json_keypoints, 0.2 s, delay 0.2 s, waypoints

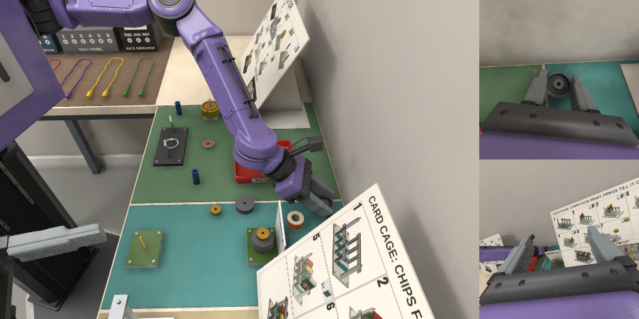R 523 -226 1109, 83 55 -8, 52 -81 -26, 94. L 733 151 828, 76 4 -64, 5 -100 0, 41. Base. Camera 679 -286 1380, -21 66 -72, 96 29 -2
{"right": {"points": [423.6, -292.3, 1118.2, 493.5, -179.4, 1123.6, 552.7, -272.2, 1094.1]}, "left": {"points": [641.4, 146.8, 904.9, 734.7, 121.0, 827.7, 731.6, 181.9, 827.6]}, "base": [0.0, 0.0, 0.000]}

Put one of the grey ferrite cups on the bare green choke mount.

{"right": {"points": [422.8, -292.1, 1118.6, 492.7, -179.2, 1124.0, 552.0, -272.0, 1094.6]}, "left": {"points": [562.6, 145.4, 965.4, 651.5, 112.1, 887.6, 655.9, 163.9, 887.8]}, "base": [0.0, 0.0, -0.001]}
